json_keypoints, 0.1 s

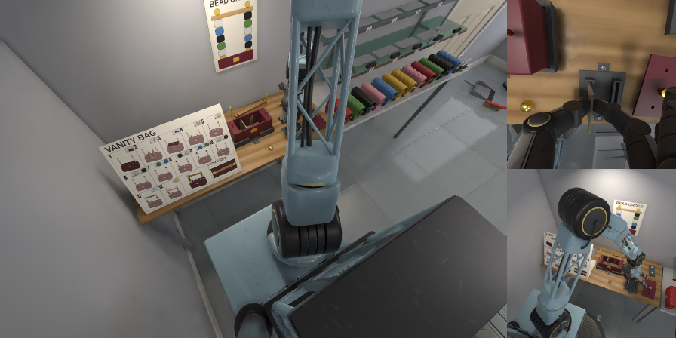R 507 -318 81, 0 -8 -100, 0 -100 8, 0, tips 0 -12 175, 30 113 167, 0 9 177, -30 113 166. Camera -1 170 799, 44 -25 -86, -49 -87 0
{"arm": {"points": [506.8, -308.8, 200.7, 506.9, -308.2, 80.3, 507.0, -328.1, 81.8], "thumb": [0.0, -12.1, 174.8], "index": [30.3, 112.8, 167.0], "middle": [0.0, 8.8, 177.3], "ring": [-30.3, 113.3, 166.4]}}

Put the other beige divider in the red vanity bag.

{"arm": {"points": [507.4, -308.0, 216.9, 507.5, -307.4, 96.5, 507.6, -327.4, 98.0], "thumb": [0.0, 4.9, 166.6], "index": [30.3, 109.3, 168.8], "middle": [0.0, -17.5, 162.9], "ring": [-30.3, 106.5, 171.2]}}
